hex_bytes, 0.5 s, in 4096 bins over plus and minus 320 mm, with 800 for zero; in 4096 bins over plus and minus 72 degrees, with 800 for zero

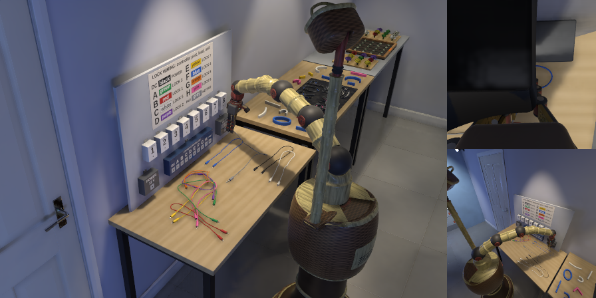R 59 1343 2339, -13 99 7, 52 1 86, 12. Base. Camera 1453, 1 54 84, 100 -1 0

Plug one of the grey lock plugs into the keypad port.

81880480F800800800FFF800800800
